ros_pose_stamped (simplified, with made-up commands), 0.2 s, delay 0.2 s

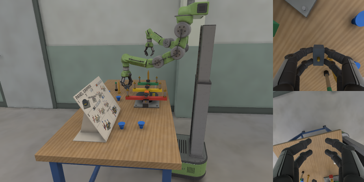R 459 -458 297, 0 0 -100, -100 7 0, 36, tips 18 -26 146, 18 26 146, -18 26 147, -18 -26 147. L 566 130 85, 0 0 -100, 72 69 0, 24, tips 18 20 146, 18 -20 146, -18 -20 146, -18 20 146. Base. Camera 77 1599 572, 24 -91 -33, -97 -25 -2
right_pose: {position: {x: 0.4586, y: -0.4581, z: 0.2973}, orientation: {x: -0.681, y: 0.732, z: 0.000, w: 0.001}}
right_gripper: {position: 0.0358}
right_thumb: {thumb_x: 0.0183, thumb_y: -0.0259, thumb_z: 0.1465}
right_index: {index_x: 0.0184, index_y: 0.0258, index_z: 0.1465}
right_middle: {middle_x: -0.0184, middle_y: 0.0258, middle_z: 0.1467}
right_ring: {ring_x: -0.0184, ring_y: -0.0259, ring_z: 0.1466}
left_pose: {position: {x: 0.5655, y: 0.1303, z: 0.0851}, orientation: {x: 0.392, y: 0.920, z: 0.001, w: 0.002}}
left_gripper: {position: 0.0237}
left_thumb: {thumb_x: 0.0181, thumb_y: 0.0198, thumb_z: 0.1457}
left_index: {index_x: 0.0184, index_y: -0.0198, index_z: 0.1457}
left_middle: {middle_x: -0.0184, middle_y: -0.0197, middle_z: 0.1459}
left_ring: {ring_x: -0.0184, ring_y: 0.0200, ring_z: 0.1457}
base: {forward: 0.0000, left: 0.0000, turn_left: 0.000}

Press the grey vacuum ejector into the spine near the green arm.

right_pose: {position: {x: 0.4580, y: -0.4585, z: 0.2973}, orientation: {x: -0.681, y: 0.732, z: -0.001, w: 0.002}}
right_gripper: {position: 0.0359}
right_thumb: {thumb_x: 0.0183, thumb_y: -0.0260, thumb_z: 0.1465}
right_index: {index_x: 0.0184, index_y: 0.0258, index_z: 0.1468}
right_middle: {middle_x: -0.0184, middle_y: 0.0256, middle_z: 0.1467}
right_ring: {ring_x: -0.0184, ring_y: -0.0262, ring_z: 0.1467}
left_pose: {position: {x: 0.5204, y: 0.0608, z: 0.1674}, orientation: {x: 0.325, y: 0.946, z: 0.000, w: -0.001}}
left_gripper: {position: 0.0091}
left_thumb: {thumb_x: 0.0181, thumb_y: -0.0012, thumb_z: 0.1367}
left_index: {index_x: 0.0184, index_y: 0.0102, index_z: 0.1317}
left_middle: {middle_x: -0.0184, middle_y: 0.0103, middle_z: 0.1318}
left_ring: {ring_x: -0.0184, ring_y: -0.0101, ring_z: 0.1317}
base: {forward: -0.0001, left: 0.0000, turn_left: 0.000}
